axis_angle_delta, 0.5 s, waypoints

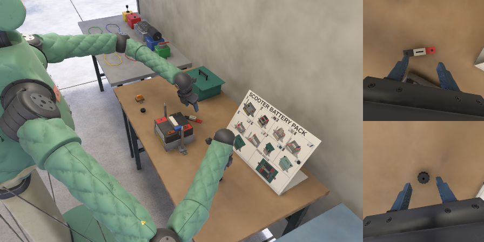R 704 -391 58, 0 0 -100, 90 43 0, 54. L 778 22 115, 31 11 -94, 32 -95 0, 62. Base. Camera 223 -990 1018, 33 68 -66, 90 -44 -1

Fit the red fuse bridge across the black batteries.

right position: 0.0 0.0 0.0
left position: 1.2 1.3 -5.2; rotation: -0.05 0.10 0.99 20.0
base: 0.0 0.0 0.0
